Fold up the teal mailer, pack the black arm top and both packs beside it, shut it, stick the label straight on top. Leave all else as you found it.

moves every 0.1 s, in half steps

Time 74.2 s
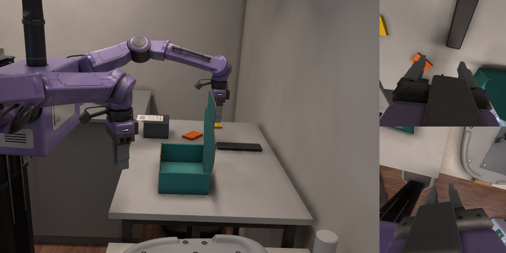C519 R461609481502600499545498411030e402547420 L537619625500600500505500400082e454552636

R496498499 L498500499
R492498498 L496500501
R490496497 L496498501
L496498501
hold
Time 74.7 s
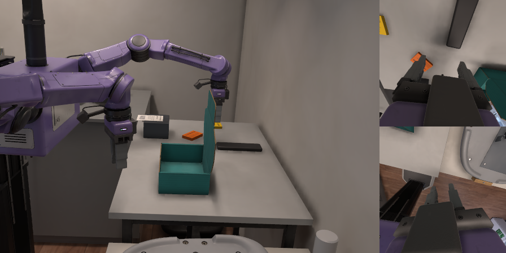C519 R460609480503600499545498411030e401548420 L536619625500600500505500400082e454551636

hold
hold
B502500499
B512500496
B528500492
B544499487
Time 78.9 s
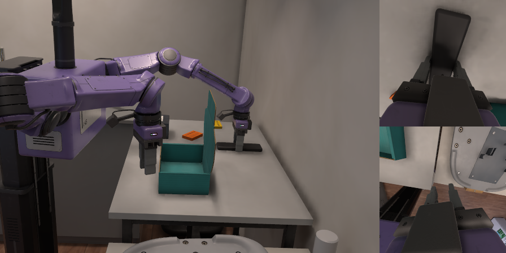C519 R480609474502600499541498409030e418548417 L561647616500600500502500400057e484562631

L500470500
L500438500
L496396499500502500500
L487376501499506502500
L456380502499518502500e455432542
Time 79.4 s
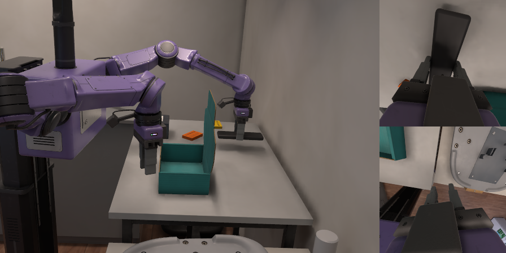C519 R480609474502600499541498409030e418548417 L561635616501600500501500400057e482555633

L421406508499530502500
L385442510500542500500
L364470513500550500500
L352488511499554502500e396480606
L350496511499556502500e395504604
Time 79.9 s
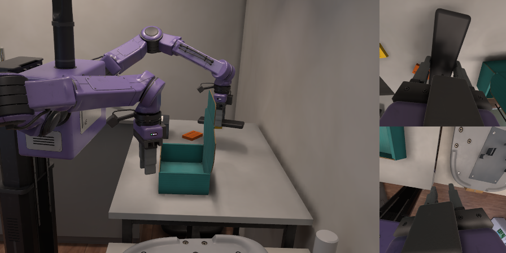C519 R480609475502600499541498409030e418548417 L537622618501600500471501404057e465544650

L350498509499556504500e394524600
L351500507499558502500e392540591
L353500493501560502500e400552578
L358500472501562502500e418570567
L376498439501562502500e452556541
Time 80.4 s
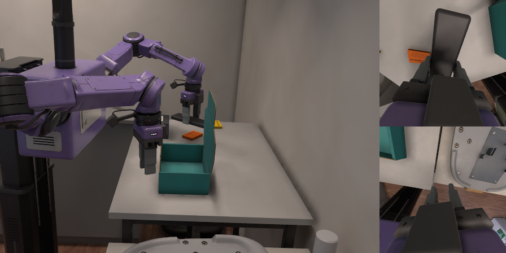C519 R480609475502600499541498409030e418548417 L508622618501600500435500424057e444552669

L394498411501560502500e488522513
L415500386499558502500
L431500371499556502500
L457500362499554502500
L483500358500550500500
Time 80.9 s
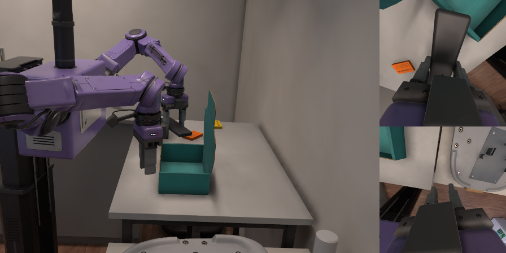C519 R480609474502600499541498409030e418548417 L493621595500600501411501455057e448548665

L507500355498546499500
L522502352498544501500
L528500352498542501500
L530500353498542501500e588484375
L530500351496538499500e579498377
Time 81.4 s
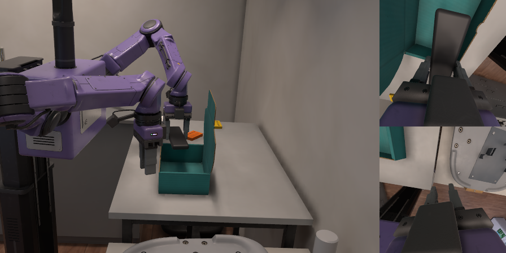C519 R480609474502600499541498409030e418548417 L497621566500600501401500484057e467536641

L529500355496532499500e569508378
L524500376498522499500e552508394
L518500403498512499500
L509500442
L505500472
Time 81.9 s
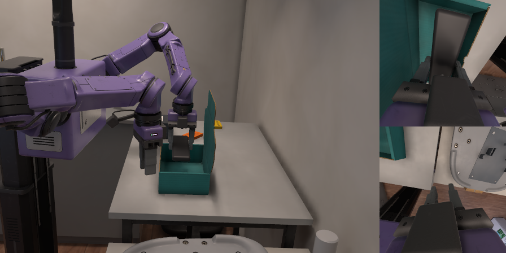C519 R480609474502600499541498409030e418548417 L501622545500600501400500496057e477537620

hold
hold
hold
hold
L508520500
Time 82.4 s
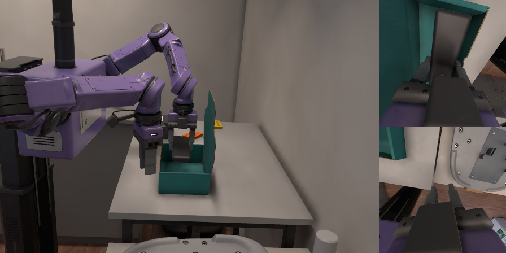C519 R480609474502600499541498409030e418548417 L501622544500600500400500496057e478537619

L519542505
L529572508
L535588509e529550491
L525602507
L515602504
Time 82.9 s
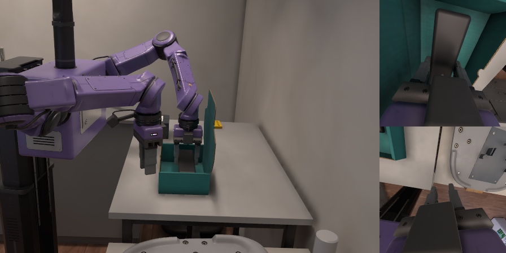C519 R480609474502600499541498409030e418548417 L507637546500600500400500496057e482545618

L506580502
L502552501
L500524500
L498512501500500500510
L498504499500500500505
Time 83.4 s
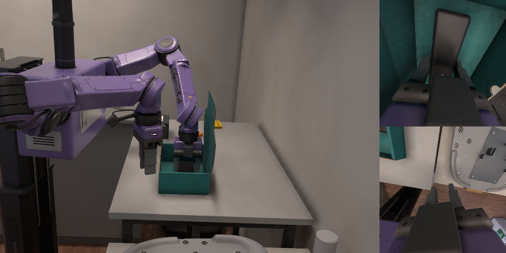C519 R480609474502600499541498409030e418548417 L507646546500600500400500496062e485550615

hold
L500500500
L500496500
L500480500
L500462500e492486512
L496452499
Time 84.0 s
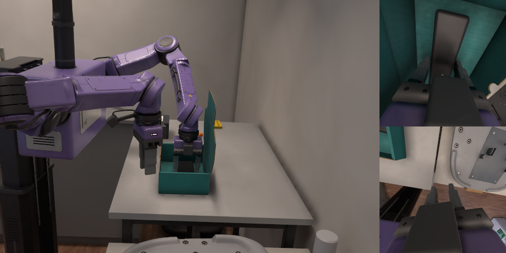C519 R480609474502600499541498409030e418548417 L507644546500600500400500496062e484549615

L488454497500500500471
L464468494
L441482490500500500460
L425496492500500500481
L427508495e493486496
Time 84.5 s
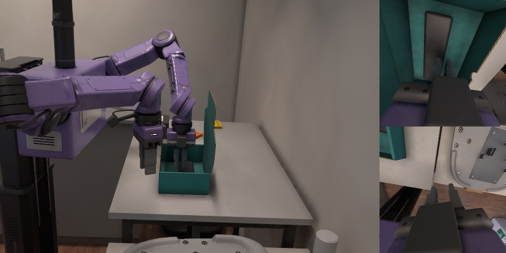C519 R480609474502600499541498409030e418548417 L499638544501600500400501496014e482543616

L445522497
L465534499
L484540500
L496540499
L506528500
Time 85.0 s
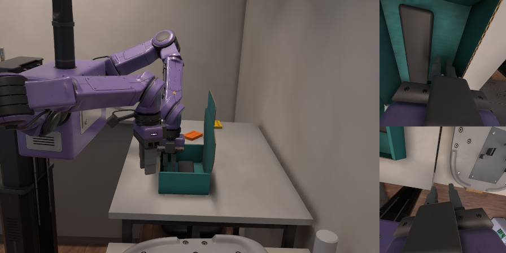C519 R480609474502600499541498409030e418548417 L492644544500600500400500496014e482544614

L516514500500500500516
L522504502
L524502502500500500522
L522500502
L514500502500500500517
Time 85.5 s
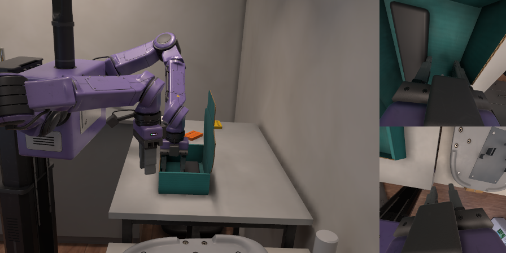C519 R480609474502600499541498409030e418548417 L495646544500600500400500496053e483546614

L508498500
L504498501500500500490
L500496500
L498492499
hold
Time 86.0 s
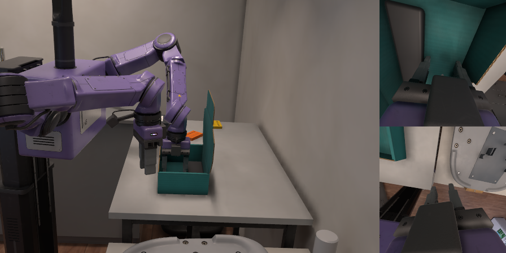C519 R480609474502600499541498409030e418548417 L497646544500600500400500496060e483546614

L498494499
hold
hold
hold
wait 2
L500476500e495494511
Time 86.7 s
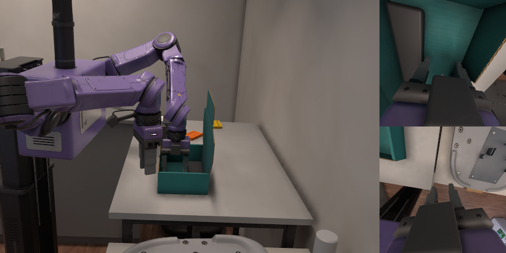C519 R480609474502600499541498409030e418548417 L496645544500600500400500496060e483546614

L500452500e489482518
L500420500e479468523
L499402502e473458524
L498392499e469452523
L498394508500500500505e466454526
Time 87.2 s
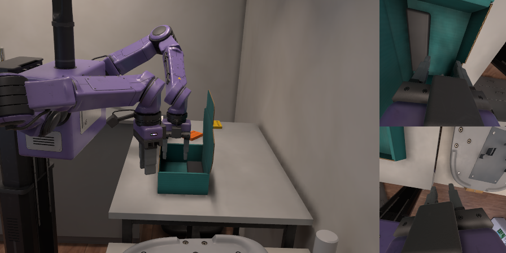C519 R480609474502600499541498409030e418548417 L496628544500600500400500496060e479540619

L493424550502500501500e462466554
L488460598504500501505e457484590
L483490638506498502500e449502619
L481502654506498502505e439514631
L480506658506498502500e429524632
